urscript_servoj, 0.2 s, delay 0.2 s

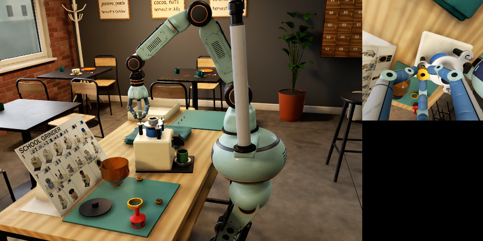R joints -12 15 111 -1 49 -166, 430 92 252, 0 0 -100, -100 1 0, 21, tips 0 -19 146, 17 9 146, -15 10 145. Torso joints 313. Base. Camera -233 1433 738, 31 -89 -33, -95 -31 -3
servoj([-0.2110, 0.2648, 1.9354, -0.0188, 0.8578, -2.9052])
rq_move(217)
set_thumb([0.000, -0.019, 0.146])
set_index([0.017, 0.009, 0.146])
set_middle([-0.015, 0.010, 0.145])
set_torso([0.313])
set_base([0.000, 0.000, 0.0000])

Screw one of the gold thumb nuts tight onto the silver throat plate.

servoj([-0.2111, 0.2865, 1.9500, -0.0196, 0.8205, -2.9037])
rq_move(243)
set_thumb([0.000, -0.003, 0.138])
set_index([-0.002, -0.004, 0.134])
set_middle([0.001, 0.000, 0.136])
